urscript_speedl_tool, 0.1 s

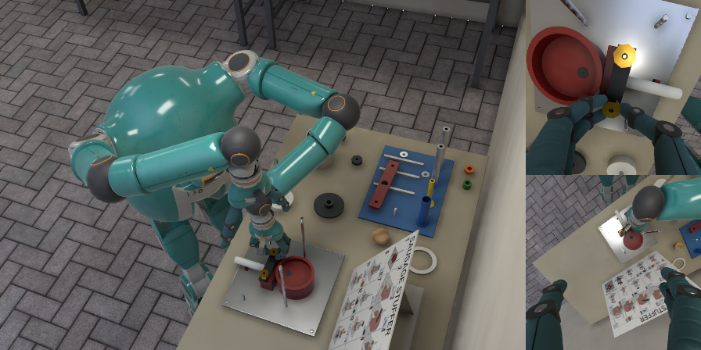R -114 1012 711, 0 100 0, 79 0 61, 126, tips 0 -75 146, 12 74 147, -12 74 147. L -107 1384 870, 7 100 0, -97 7 22, 15, tips 0 16 144, 12 -16 146, -12 -16 147. Base. Camera 1463, -7 77 63, 100 10 0

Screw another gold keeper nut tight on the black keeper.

speedl(in_tool([0.000, 0.000, 0.000, 0.00, 0.00, 0.00]), a=5) # right
rq_move(0) # right
set_thumb([0.000, 0.000, 0.000]) # right
set_index([0.000, 0.000, 0.000]) # right
set_middle([0.000, 0.000, 0.000]) # right
speedl(in_tool([0.001, -0.005, 0.001, 0.00, -0.01, 2.24]), a=5) # left
rq_move(254) # left
set_thumb([0.000, 0.000, 0.000]) # left
set_index([0.000, 0.000, 0.000]) # left
set_middle([0.000, 0.000, 0.000]) # left
set_base([0.000, 0.000, 0.00])
